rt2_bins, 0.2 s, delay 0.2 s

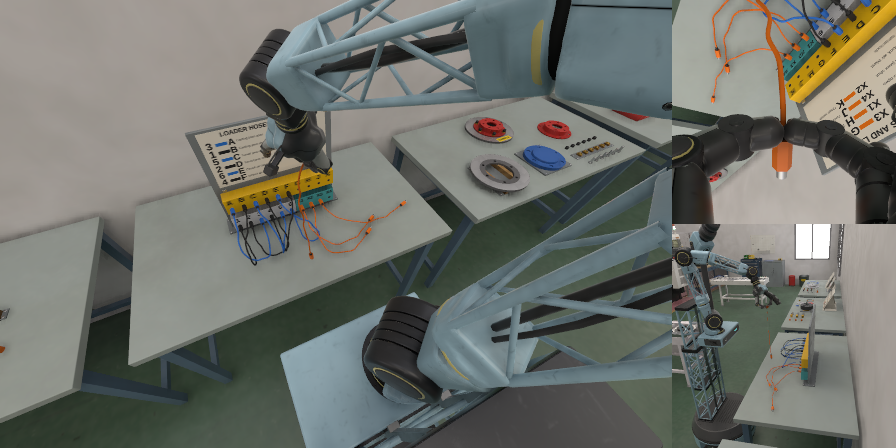R 507 34 520, 43 -20 -88, 77 58 25, 0, tips 0 -12 159, 30 94 177, 0 9 162, -30 93 177. Base. Camera 9 172 914, 57 -25 -78, -41 -91 0

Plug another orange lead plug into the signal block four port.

0 128 128 128 128 128 128 255 128 128 128 128 128 128 128 128 128 128 128 128 128 128 128
